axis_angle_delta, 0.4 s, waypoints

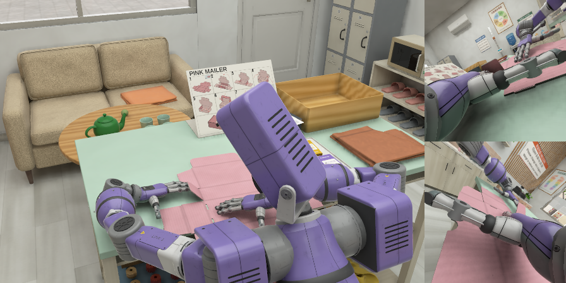R 449 -43 784, 14 16 -98, 57 80 21, 96, tips 122 1 31, 27 145 95, 4 157 98, -18 146 96. L 630 163 780, -7 -48 -87, -16 87 -47, 96, tips 122 -1 32, 30 -144 96, 4 -151 105, -17 -142 100. Base. Camera -485 450 1679, 81 -32 -48, -37 -93 -1

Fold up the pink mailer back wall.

right position: -0.3 -0.2 -0.9; rotation: -0.68 0.73 -0.01 5.1; thumb: 0.1 0.0 0.1; index: -0.3 -1.0 1.1; middle: 0.2 -1.1 1.2; ring: 0.2 -1.1 1.1
left position: 0.1 0.6 0.1; rotation: 0.94 -0.34 -0.06 0.9; thumb: 0.0 0.1 -0.1; index: -1.0 -0.5 -0.7; middle: 0.0 0.1 0.0; ring: 0.0 0.0 0.0
base: 0.0 0.0 0.0
